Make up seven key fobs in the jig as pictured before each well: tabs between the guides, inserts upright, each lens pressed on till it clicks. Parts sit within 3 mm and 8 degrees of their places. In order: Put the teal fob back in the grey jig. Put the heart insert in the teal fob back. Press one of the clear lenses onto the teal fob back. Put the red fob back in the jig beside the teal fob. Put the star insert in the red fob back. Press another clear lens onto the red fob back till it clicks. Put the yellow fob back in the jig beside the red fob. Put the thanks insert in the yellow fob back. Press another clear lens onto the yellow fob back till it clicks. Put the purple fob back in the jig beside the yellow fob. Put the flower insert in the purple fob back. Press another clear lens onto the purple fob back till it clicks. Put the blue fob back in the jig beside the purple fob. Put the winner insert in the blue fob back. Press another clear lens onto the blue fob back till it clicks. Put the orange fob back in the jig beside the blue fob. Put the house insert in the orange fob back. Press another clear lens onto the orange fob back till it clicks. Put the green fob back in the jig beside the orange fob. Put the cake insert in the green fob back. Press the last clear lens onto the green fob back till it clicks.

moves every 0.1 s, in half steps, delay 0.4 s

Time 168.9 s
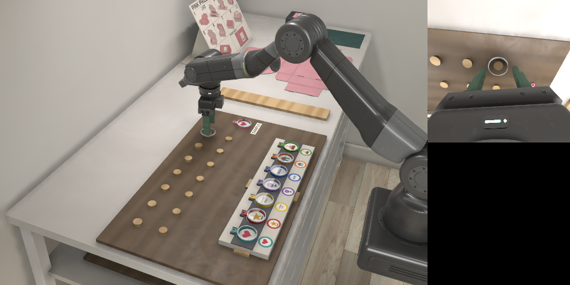C534 R497708581501600500522500598061e554604523

R502498499
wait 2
R502504499
R503510497
R503514497
R502514499
R502510499
R502504499500500500477
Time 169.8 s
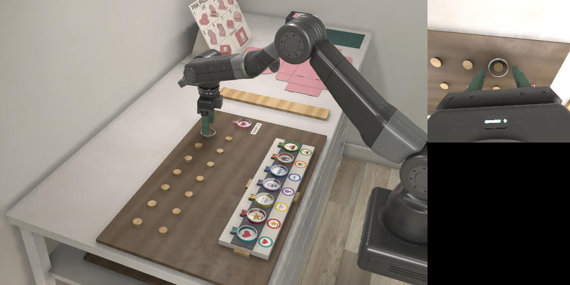C534 R497708581500600500521500598061e554605523

hold
hold
hold
hold
hold
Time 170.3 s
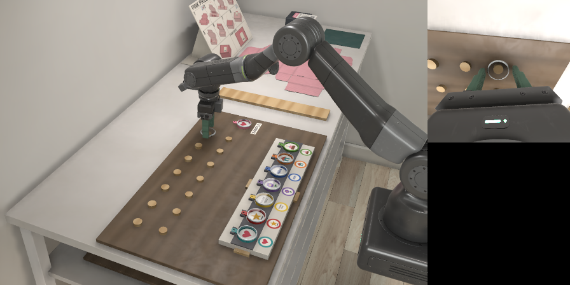C534 R497711581500600500521500598061e553606523

R500496497
R500486497
R503474497
R515462493
R531458487
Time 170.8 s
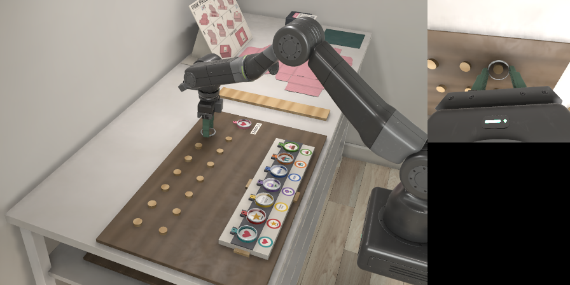C534 R497711581500600500521500598048e553606523

R559470478
R586488469
R602496463
R606498462
R605498461
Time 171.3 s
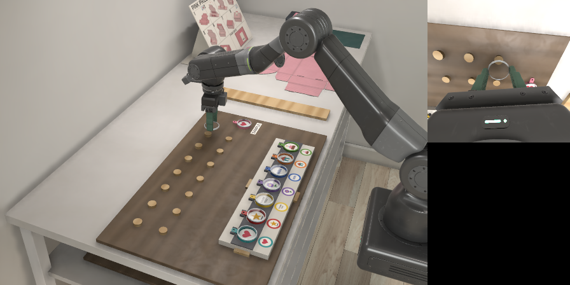C534 R502704580500600500521500598048e557600521

R603498462
R603498462
R603500462
R603504462
R599506463
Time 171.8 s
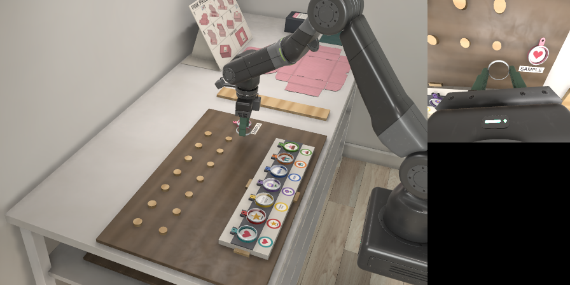C534 R529703570500600500521500598048e571583517

R583504469
R565504475
R541502484
R521500491
hold
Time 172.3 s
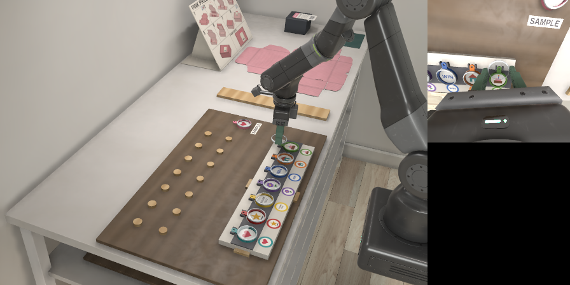C534 R558704560500600500522500598048e586571512

R503500497
hold
hold
hold
R499502498
R499508498
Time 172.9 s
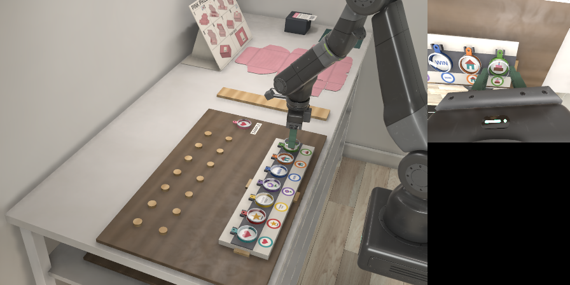C534 R564705558500600500521500598048e588570512

R499510498
R500510500
R502508499
R502506499
R500508497
R500510497
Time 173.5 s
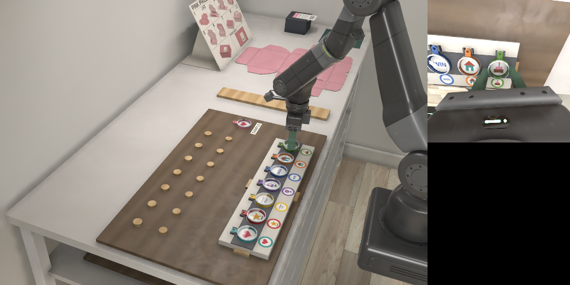C534 R564707558500600500521500598048e587571512

R500514497
R502518499
R502520499
hold
hold
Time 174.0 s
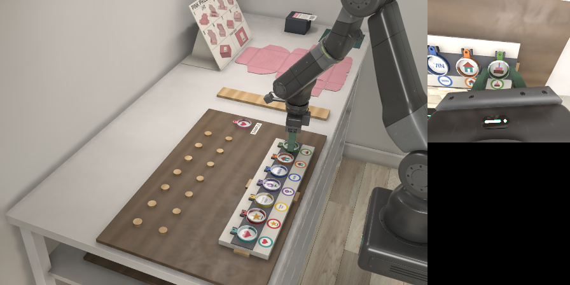C534 R564708558500600500521500598048e586572513

R500508497
R500500497500500500510
R500498497500500500508
hold
hold
R502496499
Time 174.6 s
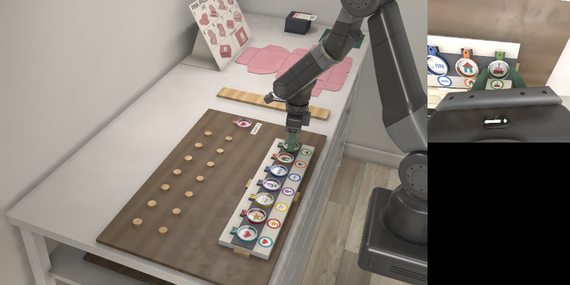C534 R564708559500600500521500598048e587572513

R502486499
R502474499
R503454497
R507436502500500500522
R516428513
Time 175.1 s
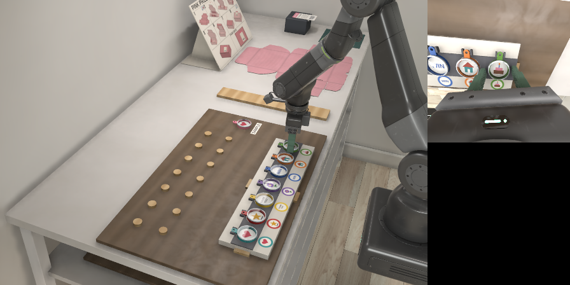C534 R564708558500600500521500598058e587571513

R524428527
R532428536
R537428539
R534430532
R526436525
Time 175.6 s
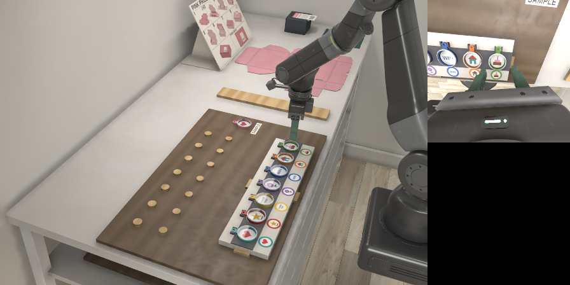C534 R566693561500600500521500598056e597564506

R515452516
R508472506
R503488500
R500496497
hold
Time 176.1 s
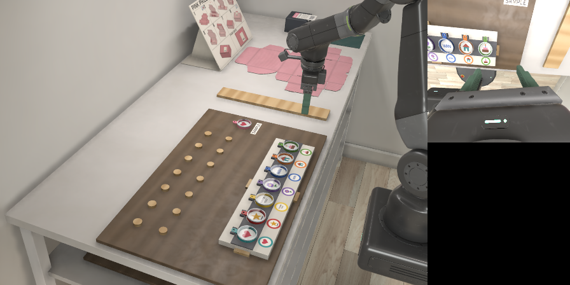C534 R573676569500600500521500598080e605561503

hold
hold
hold
R500500497
R499500496
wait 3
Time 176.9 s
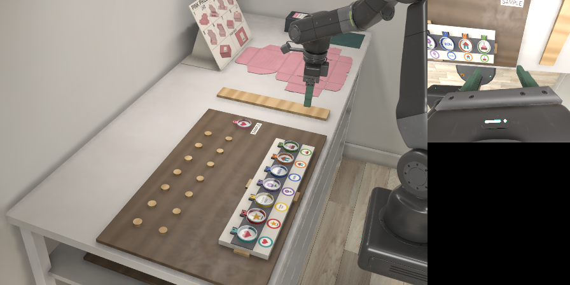C534 R574672570500600500521500598080e606560501

hold
hold
hold
hold
hold
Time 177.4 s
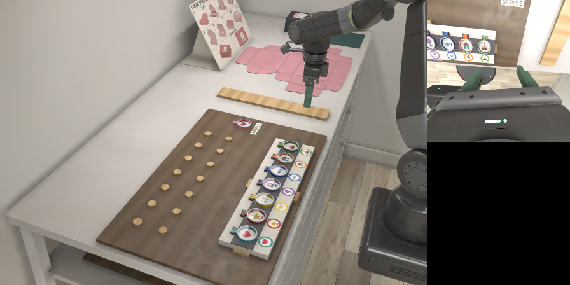C534 R574672570500600500521500598080e606560501

hold
hold
hold
hold
hold
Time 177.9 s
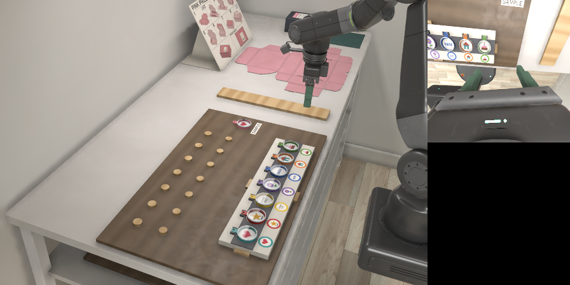C534 R574672570500600500521500598080e606560501

done
